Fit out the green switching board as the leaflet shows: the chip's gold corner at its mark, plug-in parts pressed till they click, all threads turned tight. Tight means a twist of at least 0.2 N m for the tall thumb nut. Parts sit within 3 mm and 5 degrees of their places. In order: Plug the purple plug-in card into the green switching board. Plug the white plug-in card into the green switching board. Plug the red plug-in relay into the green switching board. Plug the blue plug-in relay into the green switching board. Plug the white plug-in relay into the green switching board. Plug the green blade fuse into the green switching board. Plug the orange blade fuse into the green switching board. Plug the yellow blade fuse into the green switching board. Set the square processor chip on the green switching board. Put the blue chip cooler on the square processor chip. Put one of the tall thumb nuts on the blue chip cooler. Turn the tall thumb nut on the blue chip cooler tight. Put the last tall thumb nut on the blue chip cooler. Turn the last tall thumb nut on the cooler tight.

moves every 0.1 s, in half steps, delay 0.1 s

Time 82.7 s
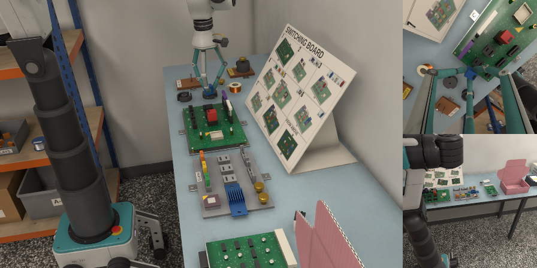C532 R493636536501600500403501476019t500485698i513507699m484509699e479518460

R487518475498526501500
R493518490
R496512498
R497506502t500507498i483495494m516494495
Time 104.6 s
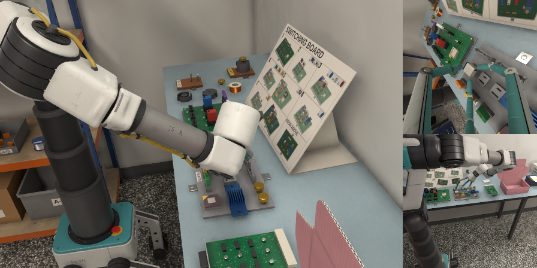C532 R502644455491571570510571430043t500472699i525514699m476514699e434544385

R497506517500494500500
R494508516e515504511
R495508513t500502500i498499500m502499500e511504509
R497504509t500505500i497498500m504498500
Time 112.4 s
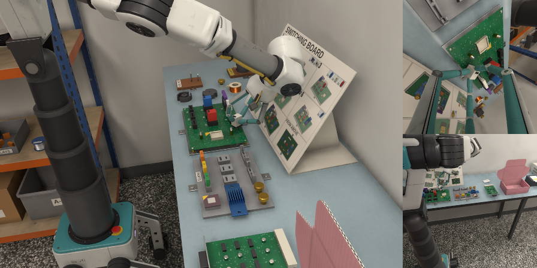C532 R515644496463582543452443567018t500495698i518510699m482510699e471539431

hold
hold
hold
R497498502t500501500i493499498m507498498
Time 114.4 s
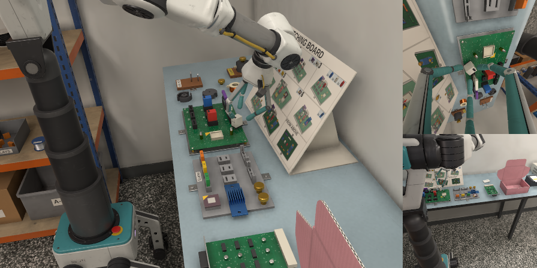C532 R516637495473591531415463538041t500473699i523513699m477513699e471529426

R484490519494414456500
R485492520491412460500e512456521
R485494520486412463500e512456528
R485496517485416469500e511474526
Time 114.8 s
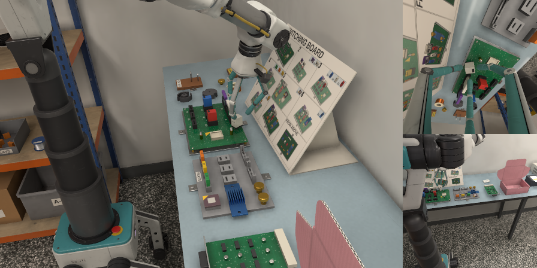C532 R515637497485597517401486492041t500473699i523513699m477513699e473522427

R486500515485422471500e508490519
R489500512485432479500
R491500509486444483500
R493502507489460488500
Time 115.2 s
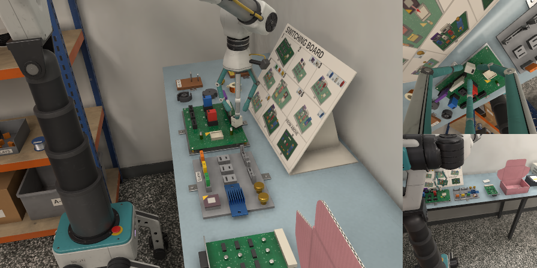C532 R514637498496600505413499451041t500473699i523513699m477513699e474518431

R495504506493474493500
R497508502497486495500
R497510502
hold
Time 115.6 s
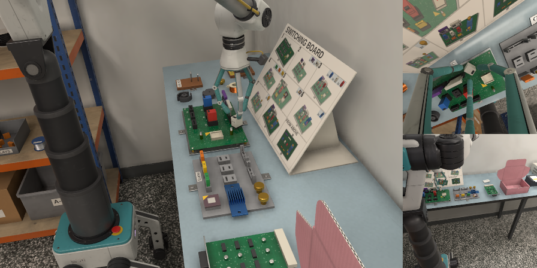C532 R514638498500600500421500438041t500473699i523513699m477513699e475516434

hold
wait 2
R497504502498502501500
R497508502498504501500
R497514502
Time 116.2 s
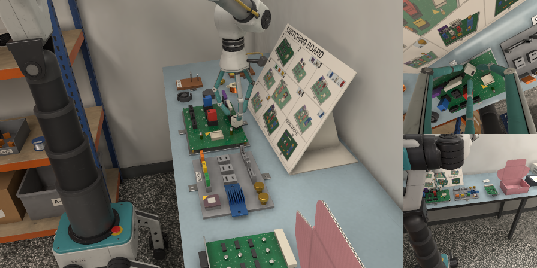C532 R514639498500600500421500438041t500473699i523513699m477513699e475517434

R498518501500504500500
R496518501
R496516501t500502500i498499500m502499500
R497512502t500504500i496498500m504498500
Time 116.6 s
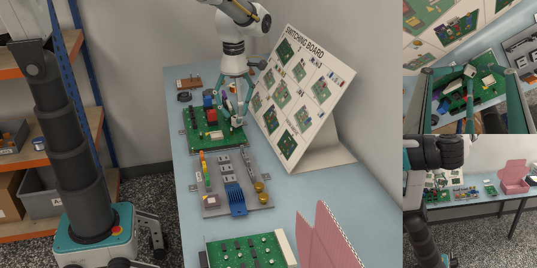C532 R514642498500600500420500440041t500473699i523513699m477513699e476519435

Rt500504500i496498500m504498500
Rt500504500i496498500m504498500
Rt500504500i496498500m504497500
R498498501t500504500i496498500m504497500
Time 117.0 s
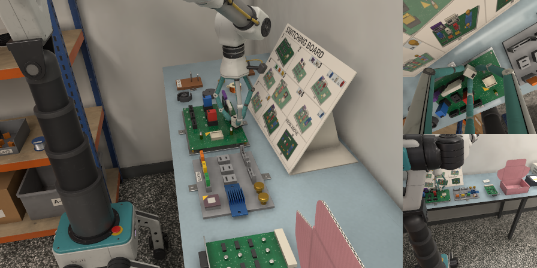C532 R513644498500600500420500440031t500478699i519511699m481511699e476520436

Rt500504500i496498500m504498500
Rt500499500i500499500m505498500
Rt500505498i493496497m507496497
Rt500512496i485492494m514492494
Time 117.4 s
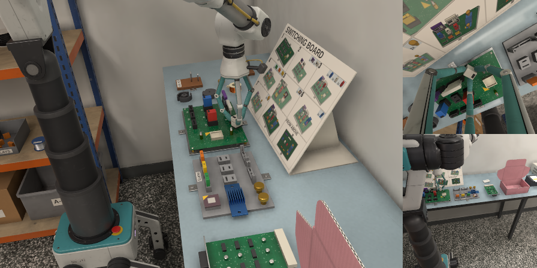C532 R513644498500600500420500440025t500480699i517509700m485509700e476520436

Rt500517494i478489491m519489491
Ri479489492m519489492
Rm519489492
R498490501t500513496
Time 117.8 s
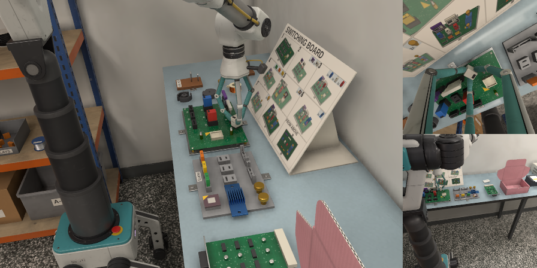C532 R513644498500600500420500440020t500484698i515509699m486508699e476520436

R498476501m520489492
R498460501
R497448502
R495440503500506500500
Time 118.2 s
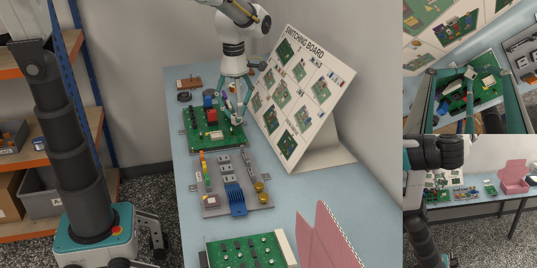C532 R514641498500600500420500440020t500484698i515509699m486508699e475519435

R495436506500514500500
R483434517500524500500
R465440534498530501500
R444450559498534501500
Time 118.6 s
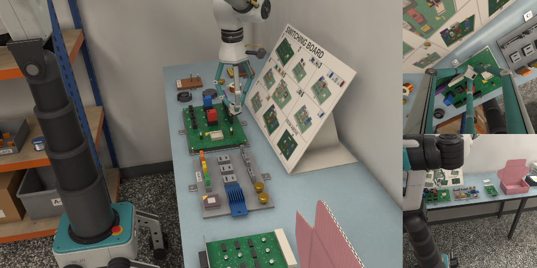C532 R513632499500600500416500445020t500484698i515509699m486508699e475513433

R426468579498536501500e510464546
R415484588500538500500e513478557
R417498587500538500500e512488560
R428512572500536500500e511502554
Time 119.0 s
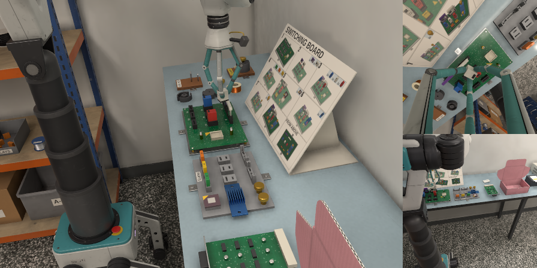C532 R501626512500600500406500466020t500484698i515509699m486508699e477506441

R449522550500536500500
R469530529500528500500
R484532516500518500500
R493534507
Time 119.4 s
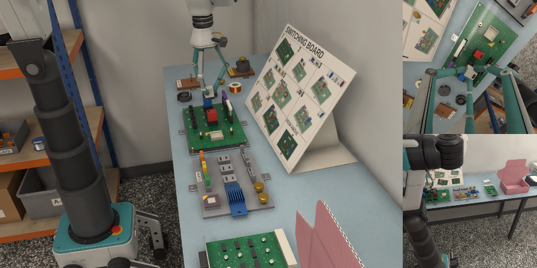C532 R493629520500600500402500483020t500484698i515509699m486508699e478507447

R497532502
R498532501i479489492m521490492
R497530502
R497526502
